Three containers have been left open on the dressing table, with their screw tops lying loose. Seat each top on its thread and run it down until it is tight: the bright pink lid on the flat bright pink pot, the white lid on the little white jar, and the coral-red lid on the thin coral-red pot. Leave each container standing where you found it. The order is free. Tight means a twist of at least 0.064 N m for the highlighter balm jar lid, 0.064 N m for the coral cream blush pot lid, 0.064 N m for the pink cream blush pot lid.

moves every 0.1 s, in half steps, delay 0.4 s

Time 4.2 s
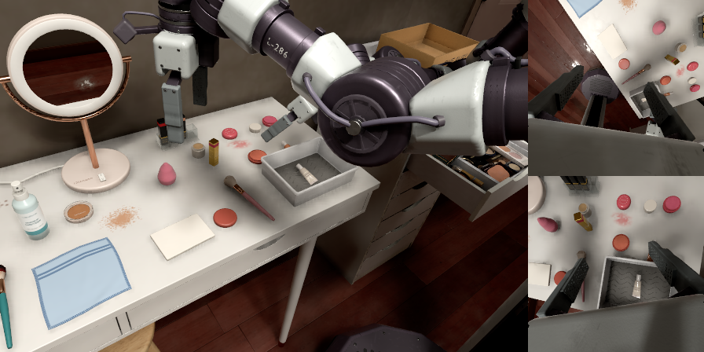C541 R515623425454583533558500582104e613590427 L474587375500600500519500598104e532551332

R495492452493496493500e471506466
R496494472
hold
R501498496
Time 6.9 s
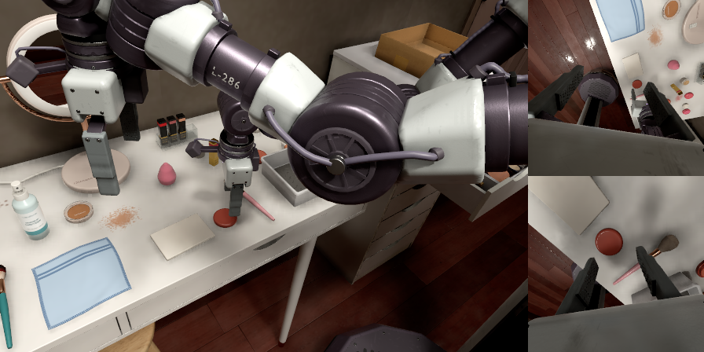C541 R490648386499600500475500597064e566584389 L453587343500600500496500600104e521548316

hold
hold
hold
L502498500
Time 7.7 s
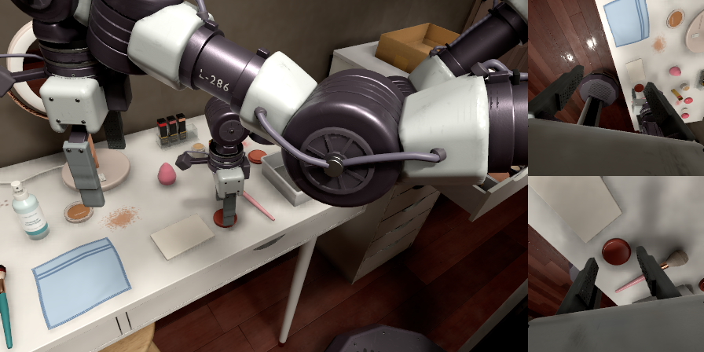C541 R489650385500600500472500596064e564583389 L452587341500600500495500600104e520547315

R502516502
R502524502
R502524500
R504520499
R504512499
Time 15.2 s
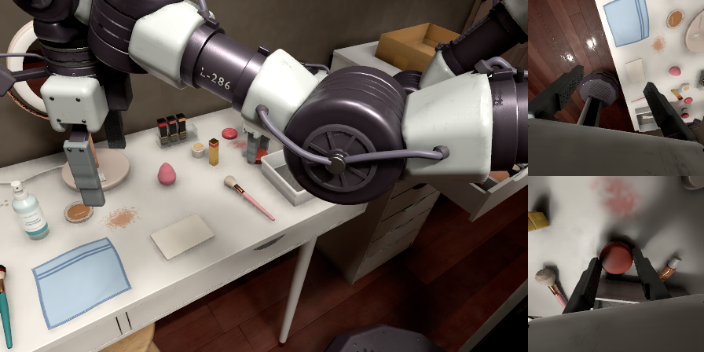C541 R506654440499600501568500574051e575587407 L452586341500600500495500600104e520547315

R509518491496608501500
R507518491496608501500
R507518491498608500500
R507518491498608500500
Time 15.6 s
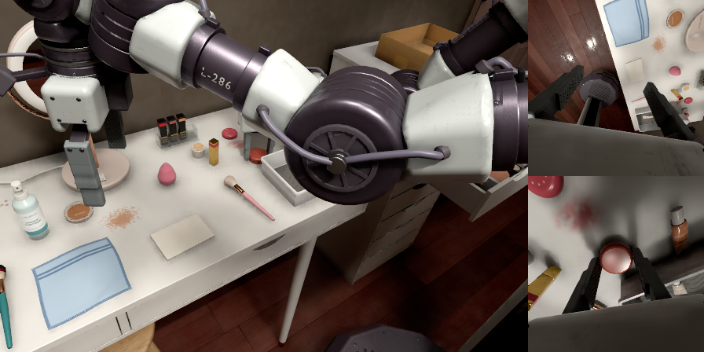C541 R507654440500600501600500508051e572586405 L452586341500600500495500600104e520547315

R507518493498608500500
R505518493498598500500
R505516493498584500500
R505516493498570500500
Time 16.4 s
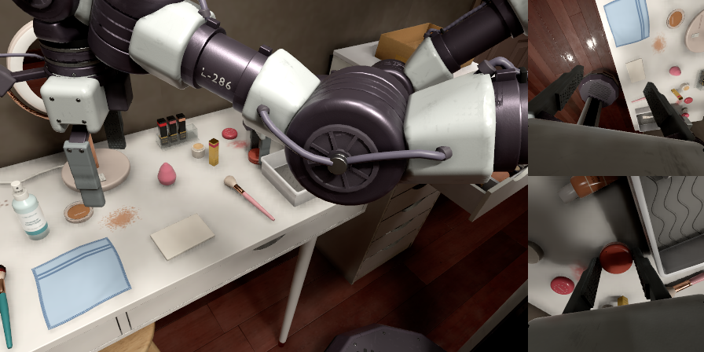C541 R507654440500600500526500403051e559577401 L452586341500600500495500600104e520547315

R505516495498526500500
R505516495500518500500
R500500500500498500500
hold
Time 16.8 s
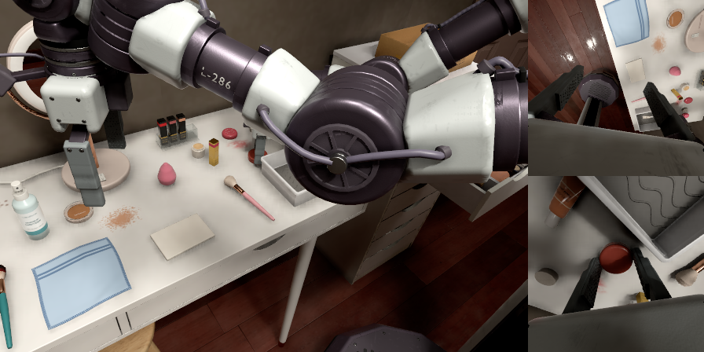C541 R507655440500600501494501400051e556575399 L452586341500600500495500600104e520547315

R502500500
hold
hold
R506500497500500500512
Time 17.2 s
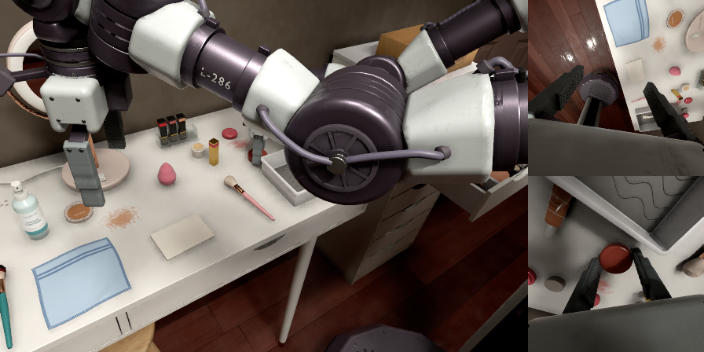C541 R507654440500600500488500401051e556575399 L452587341500600500495500600104e520547315

hold
hold
hold
R502494498500496500500
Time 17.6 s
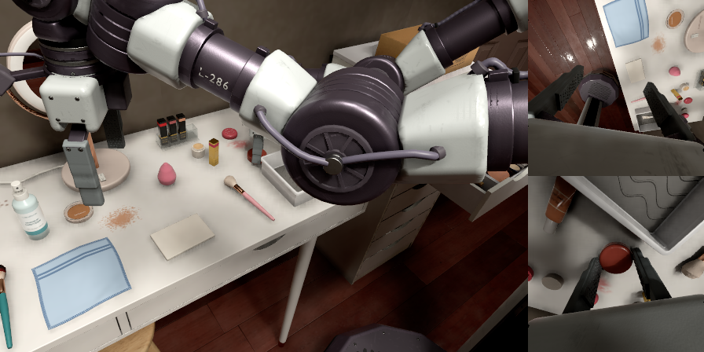C541 R507654440500600500489500401052e556575399 L452586341500600500495500600104e520547315

R498482500500482500500
R497462505500462500500
R492432513500430500500
R486406518500406500500e507490564
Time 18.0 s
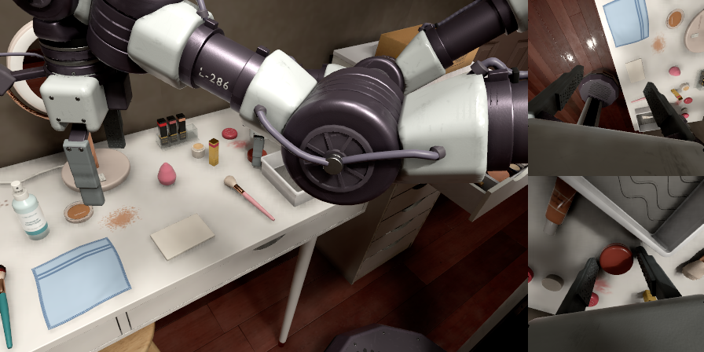C541 R507655440500600500489500401064e556575399 L452586341500600500495500600104e520547315

R481390525500394500500e522494588
R485392522500394500492e535498594
R491404519498392498500e528494571
R489420520498386498500e508488539
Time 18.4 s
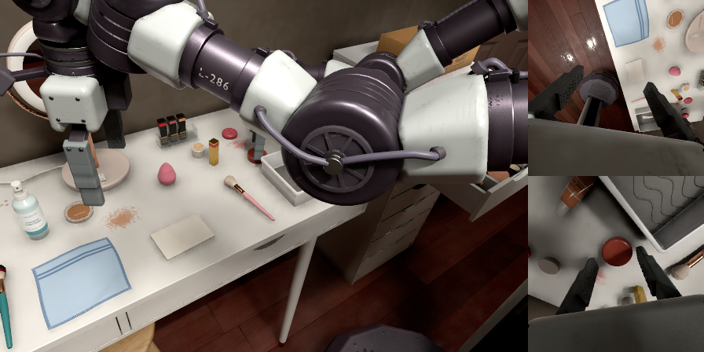C541 R505645442500600500524500403064e557575406 L452586341500600500495500600104e520547315

R483446523498384500500e489484512
R481474521500386500500
R483492521500386500500
R483496523500386500500
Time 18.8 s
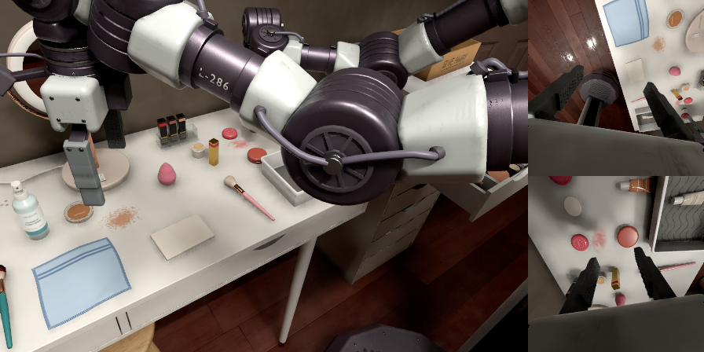C541 R501626447500600500584500445056e563574422 L452586341500600499495501600104e520547315

R483496523500386502500
R481496523500386502500
R483498523500386502500
R481498521500386500500
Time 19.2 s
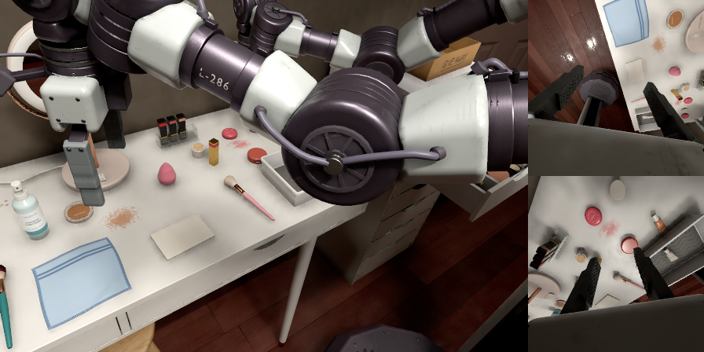C541 R497621452501600500597499522056e561573421 L452587341500600500495500600104e520547315

R481498521500386502500
R481496523500384502500
R483496523500386502500
R483496523500390500500
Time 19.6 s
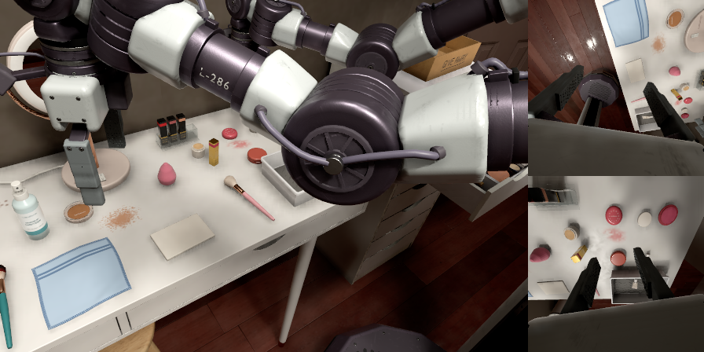C541 R493621457500600500552500586056e558570421 L452586341500600500495500600104e520547315

R485496520500410500500
R488496516500434502500
R493496509500464502500
hold
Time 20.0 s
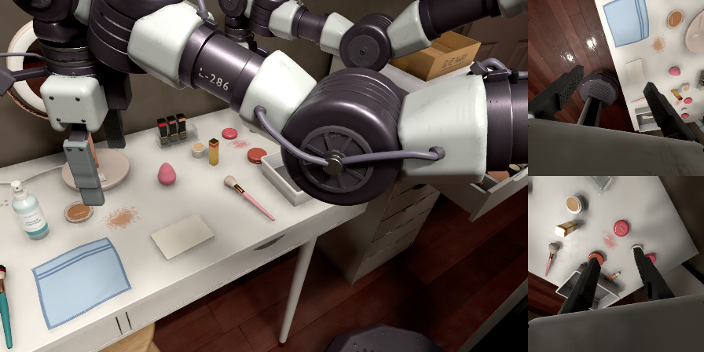C541 R489621462501600500474501597056e554563425 L452586341500600500495500600104e520547315

R502496498
hold
hold
R504496497
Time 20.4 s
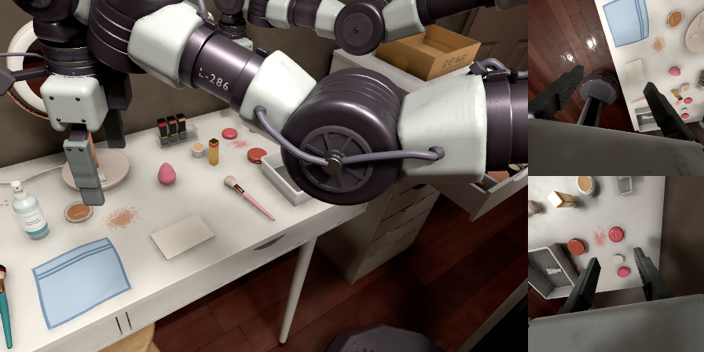C541 R486621465500600500438501579056e552558428 L452586341500600500495500600104e520547315

R504502497 L504504497
R504514497e494508501 L504516497e496508503
R503530495e494526501 L504532497e496526503
R503544495e494538501 L502546498e496538503
R501554496e494536503 L502554498e498540502
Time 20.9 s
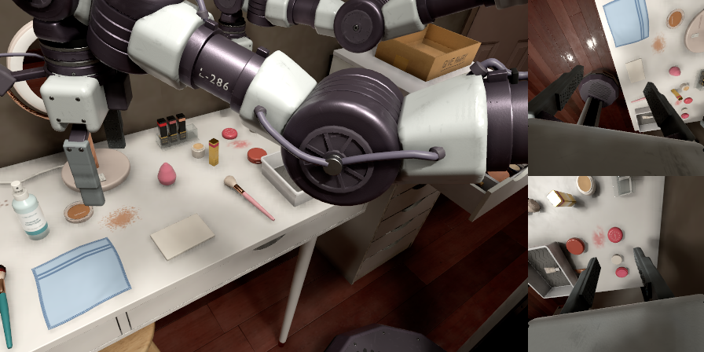C541 R486621465500600500439500579056e552558429 L452587341500600500495500600104e520547315

R504552497e494534503 L504554497e498540502
R504544497e494534503 L503546495e498538502
R504542497e494536503 L503544495e496538503
R503544495e494538503 L503544495e496538503
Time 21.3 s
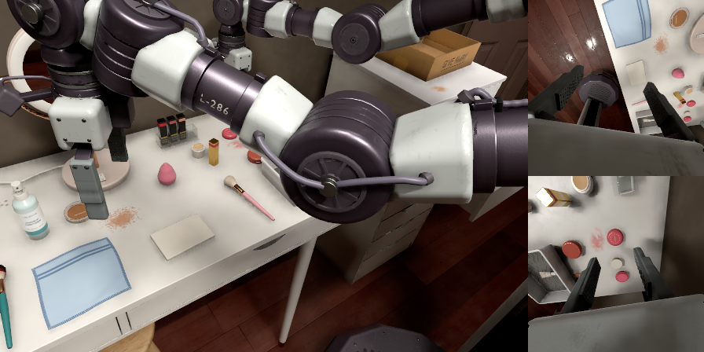C541 R486630465500600500439500579056e552566428 L452596341500600500495500600104e520556315

R503542495e496538503 L504544497e496538503
R503542495e496536503 L502544498e496536503
R504540497e494536503 L504542497e496536503
R504536497e494538503 L504538497e496536503
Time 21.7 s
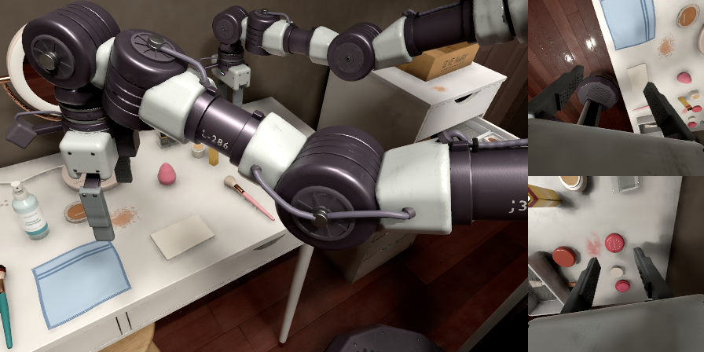C541 R486640465500600500439500579056e552575428 L452606341500600500495500600104e520565315

R504524497e496534501 L504526497e494530503
R503510495e496516501 L502512498
hold
hold
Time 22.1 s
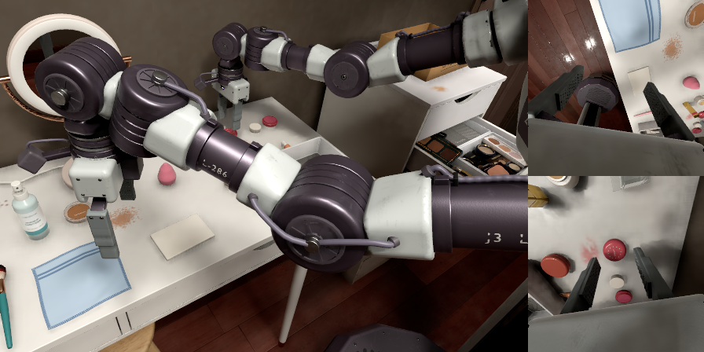C541 R486649465500600500439500579056e552585429 L452615341500600499495501600104e520574315

hold
hold
hold
R505504495
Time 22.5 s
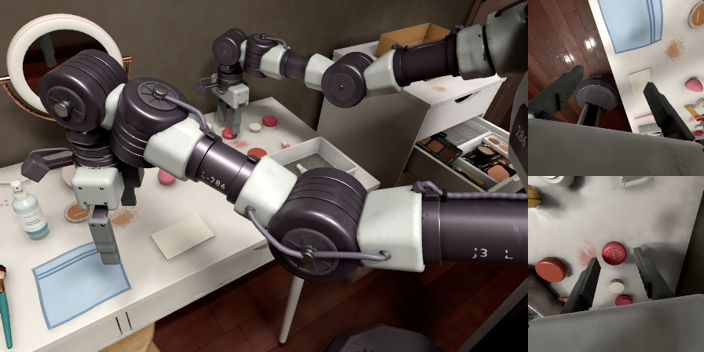C541 R486651465500600500439500579056e552588428 L452616341500600500495500600104e520577315

R507512495
R507520495
R505522495
R505518495
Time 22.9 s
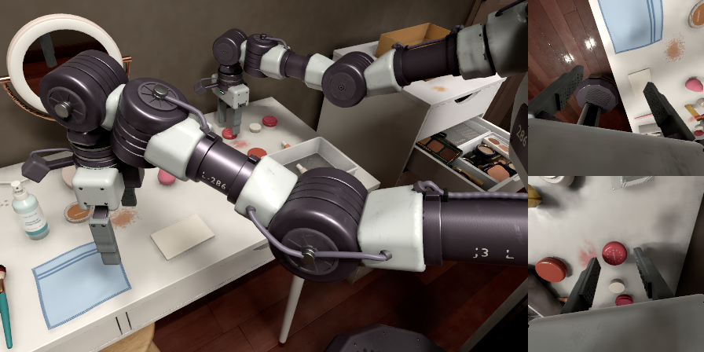C541 R486651465500600500439500579056e552588428 L452616341500600500495500600104e520577315

R504512497
hold
hold
hold
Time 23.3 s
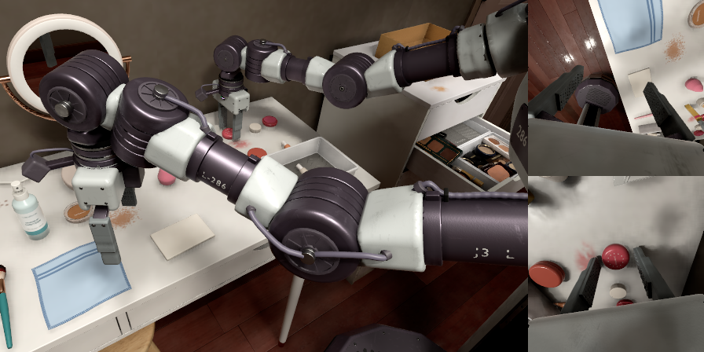C541 R487656465500600500439501579056e553588428 L452616341500600500495500600104e520577315

R503498495500500500476
hold
hold
hold
hold
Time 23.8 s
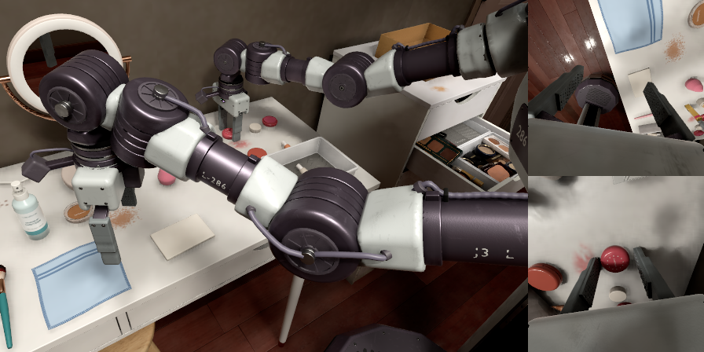C541 R486657465500600500439501579055e552588429 L452616341500600500495500600104e520577315

hold
hold
hold
hold
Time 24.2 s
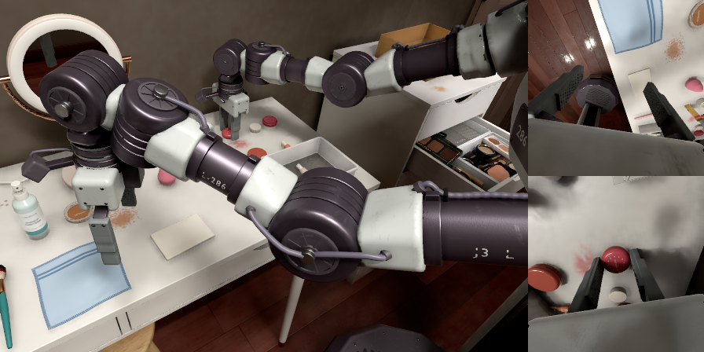C541 R486657465500600500439501579043e552588429 L452616341500600500495500600104e520577315

hold
hold
hold
R505496495
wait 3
R516482502500482502500
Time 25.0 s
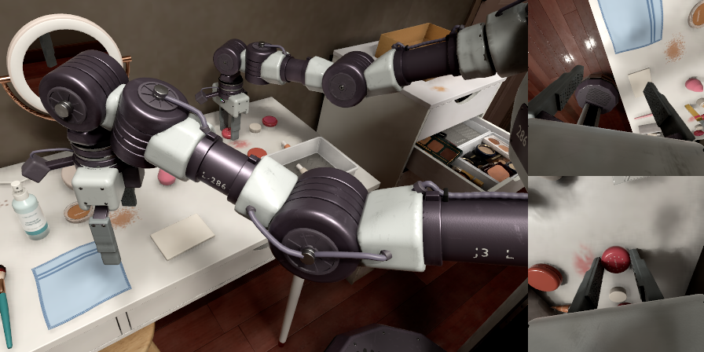C541 R486657465500600500439501579042e552588428 L452616341500600500495500600104e520577315

R532464510500460502500
R558442522500430502500
R579430533500408500500
R597444543502394498500
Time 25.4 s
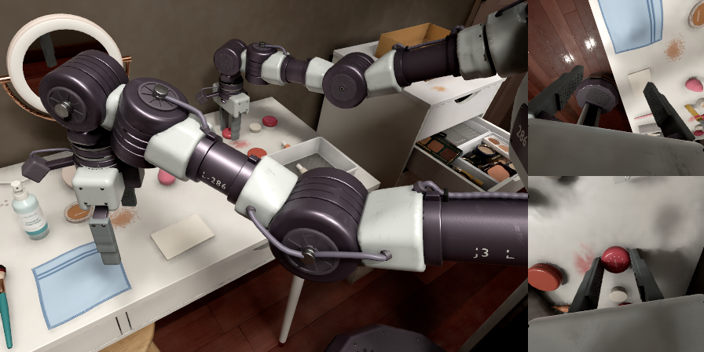C541 R487657465500600500438501578042e553590428 L452616341500600500495500600104e520577315

R599470545502394498500
R590500540500414498500
R573514532500440498500
R547514520500468498500
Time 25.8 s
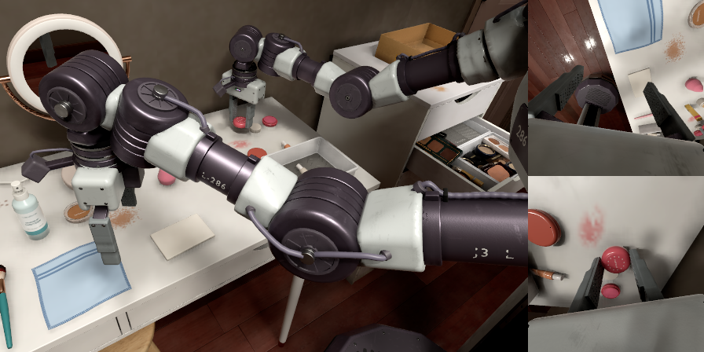C541 R499646470499600500408499538042e560597428 L452616341500600500495500600104e520577315

R523508507
R508500501 L503498495
hold
hold
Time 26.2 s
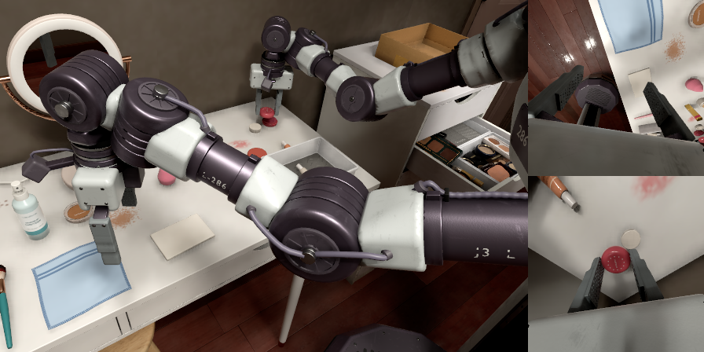C541 R515646478499600500401499485042e564600429 L452616341500600500495500600104e520577315

hold
hold
hold
hold
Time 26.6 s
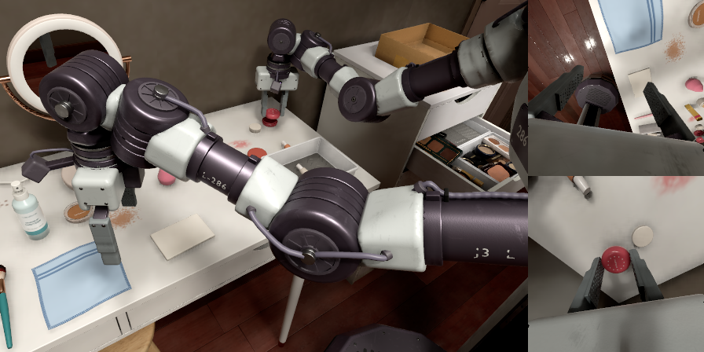C541 R516647479500600500401500483042e565600430 L452616341500600500495500600104e520577315

R500498498
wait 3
R501504506
R498512514
R499518520
R498518516
R499516510
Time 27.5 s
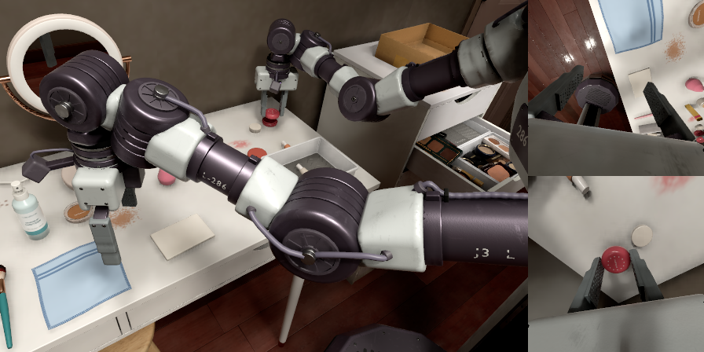C541 R516647479500600500401500483042e565600431 L452616341500600500495500600104e520577315

R500512502
R502510498
R504510497
hold
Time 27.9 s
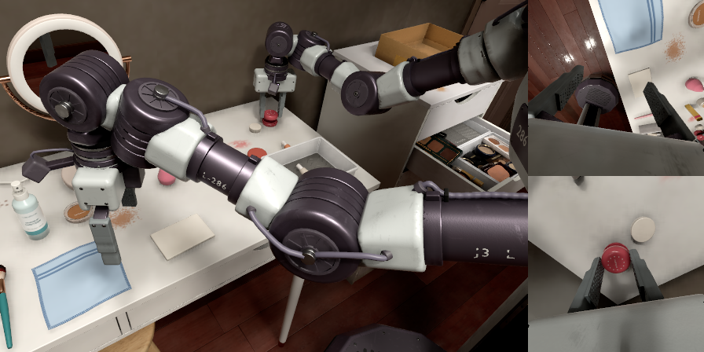C541 R515651483500600500401500483042e567598436 L452616341500600500495500600104e520577315

hold
hold
R502500498500502500500
R503506495500514500500
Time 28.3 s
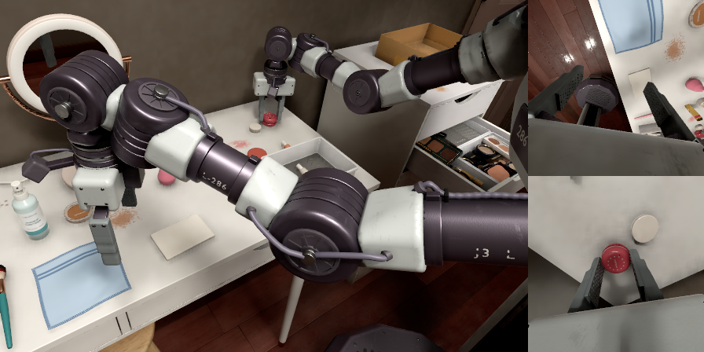C541 R515654484500600500401500483042e568598437 L452616341500600500495500600104e520577315

R503510495500532500500
R505514493500560500500
R505516493500584500500
R505516493500600500500
R505518493498606500500
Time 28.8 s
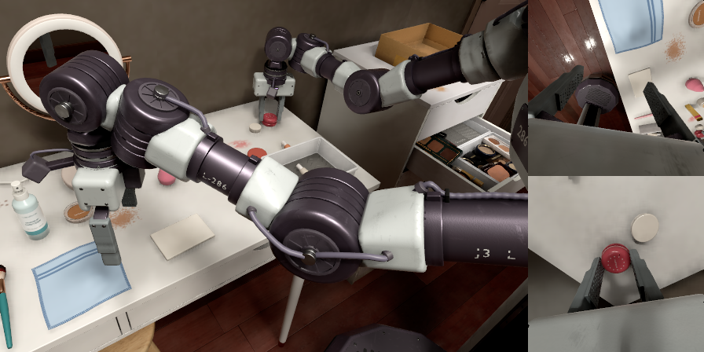C541 R515654484500600500401500490042e569598436 L452616341500600500495500600104e520577315

R507518493498608500500
R507518493498608500500
R507518493500608500500
R507520493498608500500
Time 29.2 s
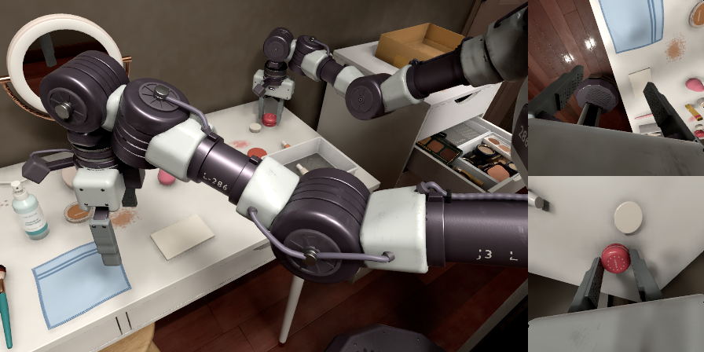C541 R515654484500600501411499546042e570601434 L452616341500600500495500600104e520577315

R507520493498608500500
R507520491498608498500
R507518491498608498500
R507520491498608498500
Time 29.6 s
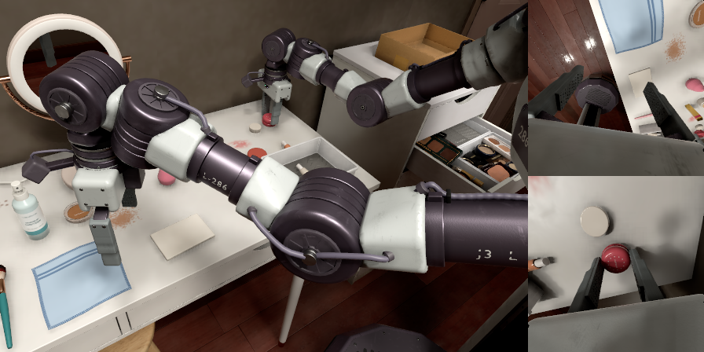C541 R515654484499600501467499594042e571603432 L452616341500600500495500600104e520577315

R507520491498608498500
R507520491498608498500
R507520491498610498500
R507520491498608498500
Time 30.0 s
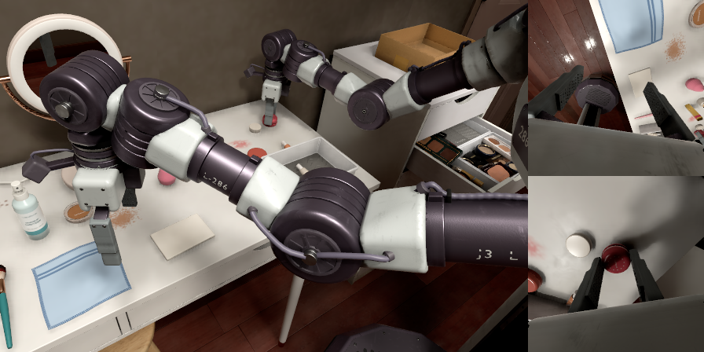C541 R515654484499600501540500592042e571603432 L452616341500600500495500600104e520577315

R507520491498608498500
R505520491496608501500
R505518491496608501500
R505520491498608500500
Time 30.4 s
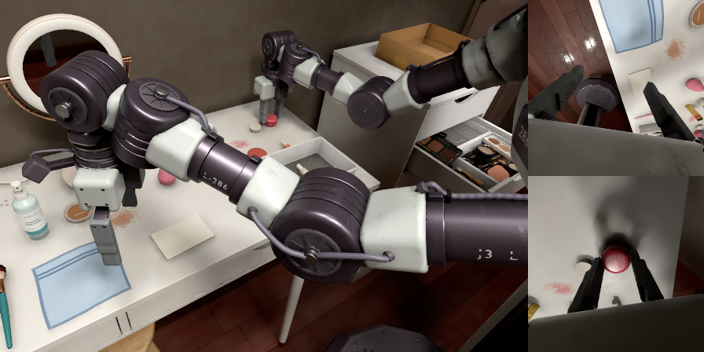C541 R515654484499600501592500540042e569602432 L452616341500600500495500600104e520577315

R505520491498608498500
R505518491498604500500
R505518491498592500500
R505518491498578500500
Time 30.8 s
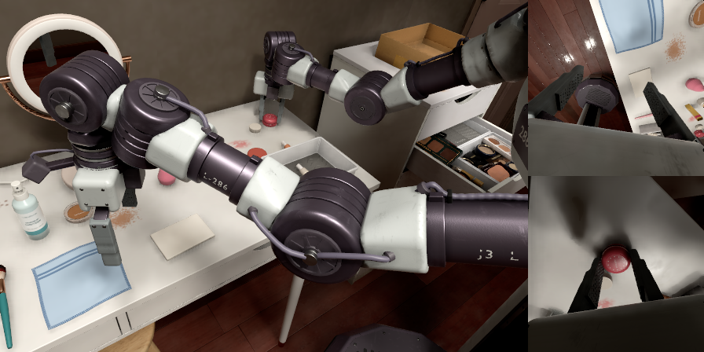C541 R516654484499600501594501467042e566599433 L452616341500600500495500600104e520577315

R503518492498562500500
R503518492498550500500
R503518492498544500500
R503518492498540500500
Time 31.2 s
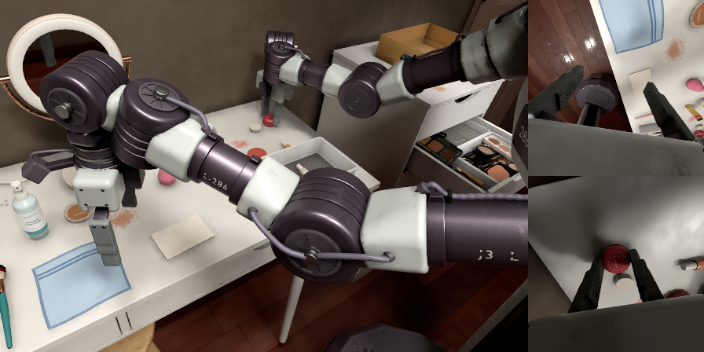C541 R516654484500600501553501415042e561594433 L452616341500600500495500600104e520577315

R503518494498530500500
R505518493498522500500
R505516493500516500500
R505516493500516500500
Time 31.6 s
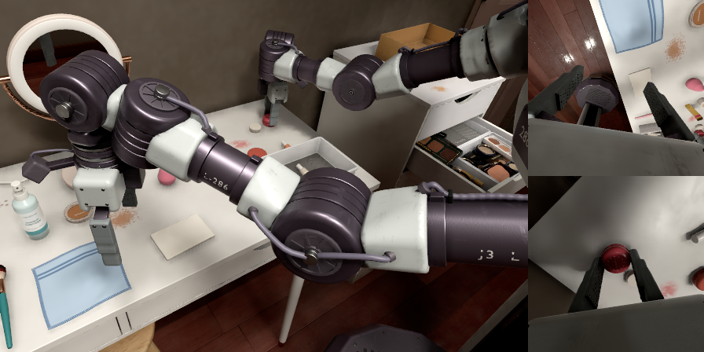C541 R516655484500600501521501402042e558591433 L452616341500600500495500600104e520577315

R500500500500496500500
hold
hold
hold
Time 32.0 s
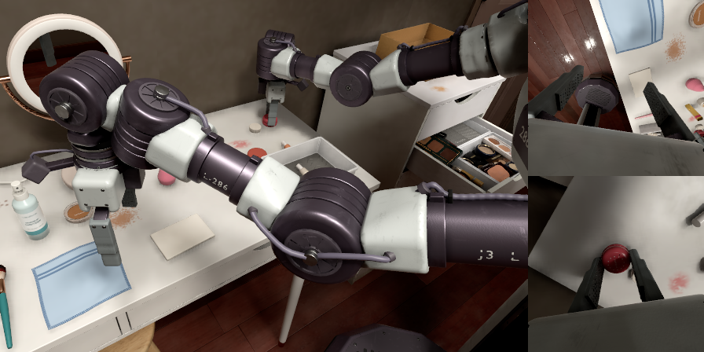C541 R516655484500600501507501400042e557589433 L452616341500600500495500600104e520577315

hold
R503496495
hold
hold
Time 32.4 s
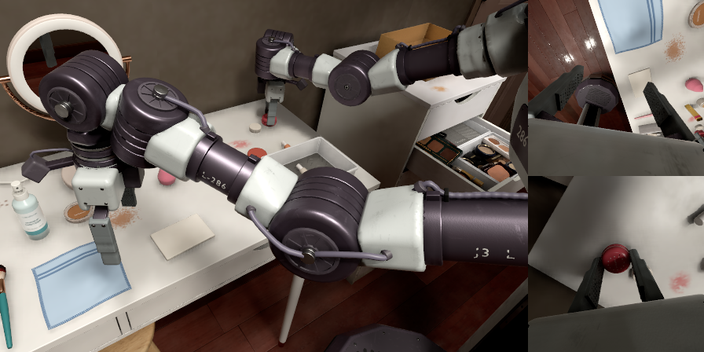C541 R515654484500600501510501400042e557589433 L452616341500600500495500600104e520577315

hold
R504496497500500500513
hold
hold
